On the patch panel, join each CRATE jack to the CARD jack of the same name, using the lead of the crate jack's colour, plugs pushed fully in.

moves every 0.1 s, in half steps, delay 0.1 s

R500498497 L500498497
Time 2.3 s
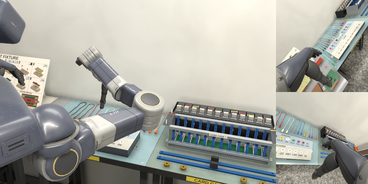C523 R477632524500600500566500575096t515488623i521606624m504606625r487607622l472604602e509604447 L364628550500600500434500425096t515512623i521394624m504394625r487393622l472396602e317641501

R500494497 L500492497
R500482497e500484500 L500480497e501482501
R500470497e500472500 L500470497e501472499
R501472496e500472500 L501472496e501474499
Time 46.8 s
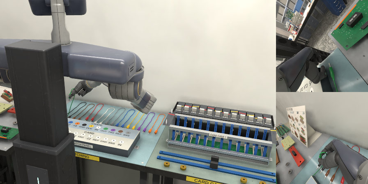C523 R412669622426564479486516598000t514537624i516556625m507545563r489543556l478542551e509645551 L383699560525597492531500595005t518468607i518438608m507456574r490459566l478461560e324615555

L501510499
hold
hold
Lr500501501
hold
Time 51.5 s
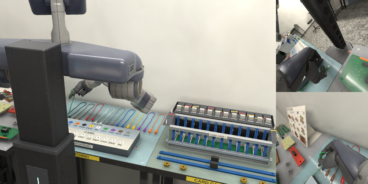C523 R412669622426564479486516598000t514537624i516556625m507545563r489543556l478542551e509645551 L376691567505600495430507571005t518468607i518438608m507456574r490460566l478461560e318609535

L501542496
L501542499500500500500
L501532499
L501520499
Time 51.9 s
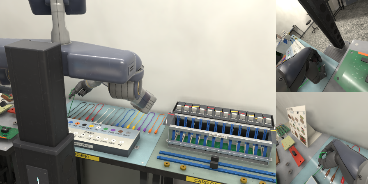C523 R412669622426564479486516598000t514537624i516556625m507545563r489543556l478542551e509645551 L376699567505600495431507572005t518468607i518438608m507456574r490460566l478461560e319615537

L500510497e501502507
hold
L501498499
hold
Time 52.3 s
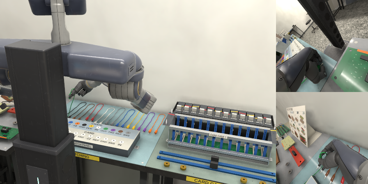C523 R412669622426564479486516598000t514537624i516556625m507545563r489543556l478542551e509645551 L376702567505600495431507572005t518468607i518438608m507456574r490460566l478461560e319616538

hold
Lt500496500i500504500
Lt500495500i500505500
hold
Li501505500
Li501505500
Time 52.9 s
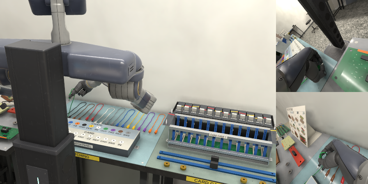C523 R412669622426564479486516598000t514537624i516556625m507545563r489543556l478542551e509645551 L376702567505600495431507572000t518463607i518442608m507456574r490460566l478461560e319616538

Lt500499500i501505500
Lt500498500i500504500
Lt500500499i500501499
L500500497t500498498i500502498m500500499r500499498l501500499
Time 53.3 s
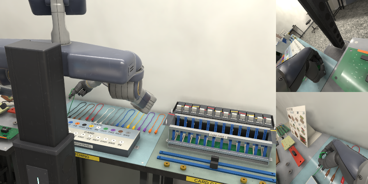C523 R412669622426564479486516598000t514537624i516556625m507545563r489543556l478542551e509645551 L376702567505600495431507572000t518462607i519447608m507456574r490460566l478461560e319616538

L501502499t501495496i501504496m500500497r500500497l501500497
Lt501495497i501504497
Lt501497499i501503499m500500497r500500497l501500497
L500500497m500500497r500500497l500500497
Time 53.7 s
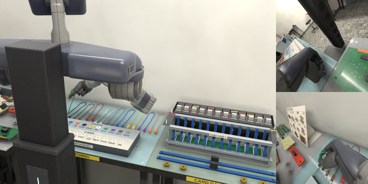C523 R412669622426564479486516598000t514537624i516556625m507545563r489543556l478542551e509645551 L376703567505600495431507572000t518461605i519448607m507456571r490460564l479461558e319617538

L500502497i500503499m500500497r500500497
Lt500497499m500500497r500499497l500499498
hold
Li501504498m500500497r500499498l500499498
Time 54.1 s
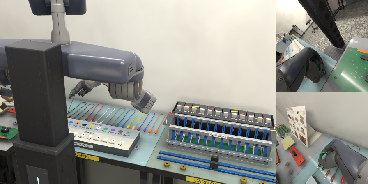C523 R412669622426564479486516598000t514537624i516556625m507545563r489543556l478542551e509645551 L376703567505600495431507572000t518462606i519448607m507456568r490460560l479460554e319617538

hold
hold
Lt500496498m500499498r499499498l500499499
hold
hold
Lt500495498i500505498m500500499r500499499l500499499
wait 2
R504498479503498497500 L501482499
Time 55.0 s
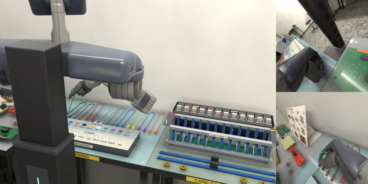C523 R412669622426564479486516598000t514537624i516556625m507545563r489543556l478542551e509645551 L376703567505600495431507572000t518461606i519448607m507455563r490458557l478458552e319617538

R507496456506496492500e524502490 L501462499
R509494429507496487500e534504483 L503446500
R512494410507494484500 L506440506504502499500
R513496400506494486500 L517444534513508493500
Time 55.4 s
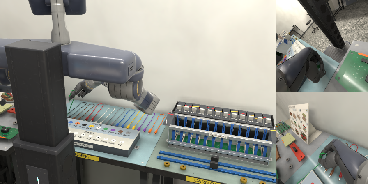C523 R413669614430569480485514598000t514537624i516556625m507545563r489543556l478542551e514646549 L376696567505600495431507572000t517462606i519448608m507455563r490458557l478458551e318613537

R515498398507494487500 L529456564520514486500e506494534
R516498397507494487500 L535464578523516483500e510504544
R515498395506494486500 L535468581523516480500e513512544
R515498395506494486500e518516473 L534474576523516477500e514520537
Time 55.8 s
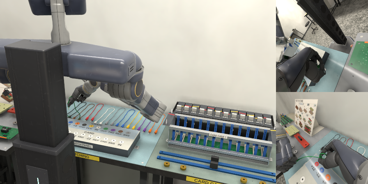C523 R416669595437576481483510598000t514537624i516556625m507545563r489543556l478542551e520651541 L380687577512599505437504577000t517462606i519448608m507455563r490458557l478458551e319610542

R513500397506494489500e516516473 L534478571523516475500e513526533
R513510402506494489500e510518470 L531482565520514472500e515530530
R512522415504494487500e507520467 L528484565518514473500e517532531
R507540448e507520467 L528488562517514472500e521534533
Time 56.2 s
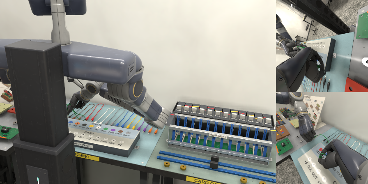C523 R419670570446583483480507598000t514537624i516556625m507545563r489543556l478542551e524655534 L389681597533592519448501585000t517462606i519448608m507455563r490458557l478458551e322616549

R503552480e509518469 L527492561516512470500e523534534
R501544496e507512476 L525494559516512470500e525534534
R500530497e504506484 L525494557516512470500e530532535
R500514497 L525496554516512470500e532530538
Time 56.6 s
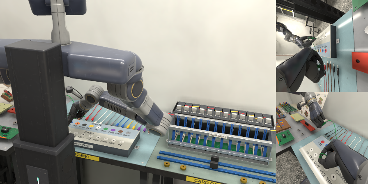C523 R420679564449584483479507597000t514537624i516556625m507545563r489543556l478542551e525659527 L396678611555580525457501590000t517462606i519448608m507455563r490458557l478458551e327623557

L522496551514512472500i501505496r500499499e534526540
R501500499 L518496538510508479500
L513498524507504487500
L507498510504502493500
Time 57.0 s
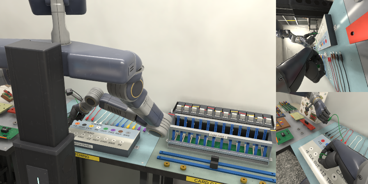C523 R420681564449585483479507597000t514537624i516556625m507545563r489543556l478542551e525660526 L401677622572564526465501594000t517462606i519448608m507455563r490457556l478458551e334628564

hold
L501498499
hold
hold
L500498497
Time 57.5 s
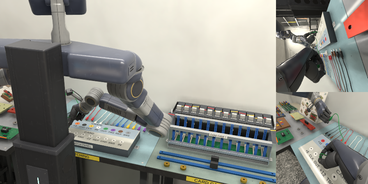C523 R420681564449585483479507597000t514537624i516556625m507545563r489543556l478542551e525660526 L402677624574562527466500594000t517462606i519448608m507455563r490457556l478458551e335629566

hold
hold
Lt501496498i501506496
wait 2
R501500499
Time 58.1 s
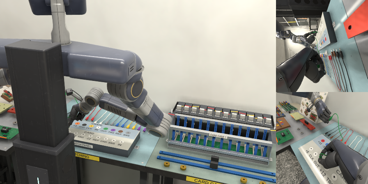C523 R420681564449585483479507597000t514537624i516556625m507545563r489543556l478542551e525660526 L402677624574562527466500594000t517462606i519448608m507455563r490457556l478458551e335629566

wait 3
R501500499
R501502499
R501504499
R503506497
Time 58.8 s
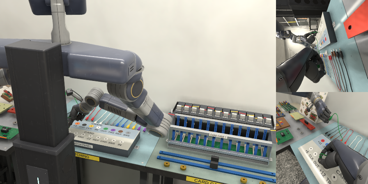C523 R420682564449585483478507597000t514537624i516556625m507545563r489543556l478542551e525660526 L402677624574562527466500594000t517462606i519448608m507455563r490457556l478458551e335629566

R503508497
R501508499
R501508499
R501506499
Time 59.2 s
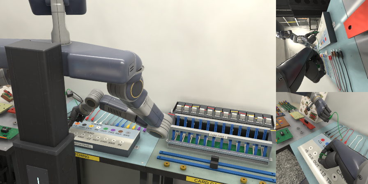C523 R420683564449585483478507597000t514537624i516556625m507545563r489543556l478542551e525660525 L402677624574562527466500594000t517462606i519448608m507455563r490457556l478458551e335629566

R501504499
hold
hold
hold
R501508499t505534483i507466481
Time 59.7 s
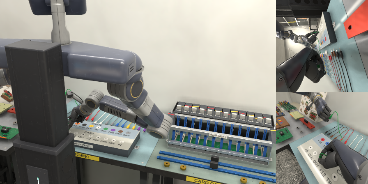C523 R420684564449584483478507597000t514537624i516556625m507545563r489543556l478542551e525660525 L402677624574562527466500594000t517462606i519448608m507455563r490457556l478458551e335629566

R501514499t506535482i508465480
R500516497i508465479
R501514496t506536481i508465479
R503516497
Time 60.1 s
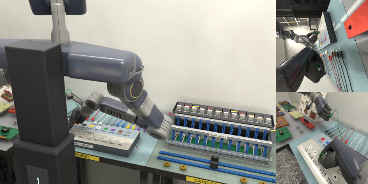C523 R420686564449584483478507597000t515537624i516556625m507545563r489543556l478542551e525661524 L402677624574562527466500594000t517462606i519448608m507455563r490457556l478458551e335629566

R501518499
R500516497
R500516497
hold
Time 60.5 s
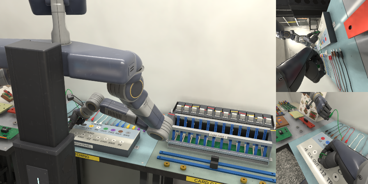C523 R420687564449584483478506597000t515537624i516556625m507545563r489543556l478542551e526661523 L402677624574562527466500594000t517462606i519448608m507455563r490457556l478458551e335629566

R501518499
hold
hold
R501508499501500499500t504536482i507465480
R501502499500500500500t503526488i505475487m500500502r500499502l500499501
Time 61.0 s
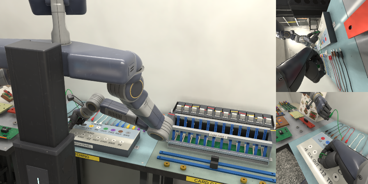C523 R420687564448584483478506597000t515537624i516556625m507545563r489543556l478542551e526661522 L402677624574562527466500594000t517462606i519448608m507455563r490457556l478458551e335629566

R501500499t501507497i501494497m500497505r500498506l501498505
Rt500493500i499508500m500499507r500499506l501497506
Rt500491500i499511500m499499509r500499508l501498507
Rt500491501i499511501
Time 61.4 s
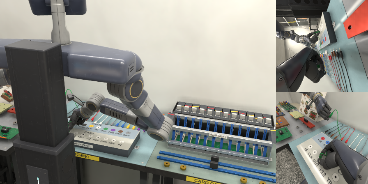C523 R420687564448584483478506597003t515533624i516559625m507544569r490541561l478539556e526661522 L402677624574562527466500594000t517462606i519448608m507455563r490457556l478458551e335629566

Ri499506501m500499504r500499503l500500502
Rt500499500i499501500m500500502r500500501l500500501
Rt500501500
R500496497r500500501 Lt501496499i502506495
R504482499
